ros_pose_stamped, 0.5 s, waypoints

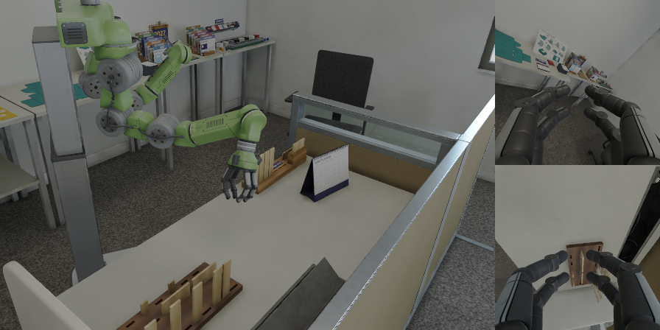R 366 -519 215, -30 -31 -90, 49 -86 13, 25, tips 19 -21 146, 18 21 147, -18 21 147, -18 -21 146. L 423 482 451, 11 98 -15, 82 0 58, 20, tips 19 18 147, 18 -18 147, -18 -18 147, -18 18 147. Base. Camera -61 -1529 939, 36 80 -48, 92 -39 4
right_pose: {position: {x: 0.3657, y: -0.5186, z: 0.2152}, orientation: {x: 0.948, y: 0.233, z: -0.184, w: 0.117}}
right_gripper: {position: 0.0253}
right_thumb: {thumb_x: 0.0186, thumb_y: -0.0208, thumb_z: 0.1463}
right_index: {index_x: 0.0184, index_y: 0.0205, index_z: 0.1466}
right_middle: {middle_x: -0.0184, middle_y: 0.0209, middle_z: 0.1467}
right_ring: {ring_x: -0.0184, ring_y: -0.0207, ring_z: 0.1464}
left_pose: {position: {x: 0.4231, y: 0.4816, z: 0.4508}, orientation: {x: -0.382, y: -0.655, z: -0.596, w: 0.265}}
left_gripper: {position: 0.0199}
left_thumb: {thumb_x: 0.0186, thumb_y: 0.0177, thumb_z: 0.1466}
left_index: {index_x: 0.0184, index_y: -0.0182, index_z: 0.1466}
left_middle: {middle_x: -0.0184, middle_y: -0.0180, middle_z: 0.1469}
left_ring: {ring_x: -0.0184, ring_y: 0.0180, ring_z: 0.1471}
base: {forward: 0.0000, left: 0.0000, turn_left: 0.000}

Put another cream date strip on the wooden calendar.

right_pose: {position: {x: 0.2347, y: -0.6756, z: 0.2053}, orientation: {x: 0.948, y: 0.228, z: -0.182, w: 0.130}}
right_gripper: {position: 0.0255}
right_thumb: {thumb_x: 0.0186, thumb_y: -0.0207, thumb_z: 0.1462}
right_index: {index_x: 0.0184, index_y: 0.0208, index_z: 0.1467}
right_middle: {middle_x: -0.0184, middle_y: 0.0212, middle_z: 0.1468}
right_ring: {ring_x: -0.0184, ring_y: -0.0205, ring_z: 0.1467}
left_pose: {position: {x: 0.4221, y: 0.4811, z: 0.4513}, orientation: {x: -0.382, y: -0.655, z: -0.596, w: 0.265}}
left_gripper: {position: 0.0198}
left_index: {index_x: 0.0184, index_y: -0.0184, index_z: 0.1464}
left_middle: {middle_x: -0.0184, middle_y: -0.0185, middle_z: 0.1473}
left_ring: {ring_x: -0.0184, ring_y: 0.0186, ring_z: 0.1475}
base: {forward: -0.0001, left: -0.0001, turn_left: 0.000}
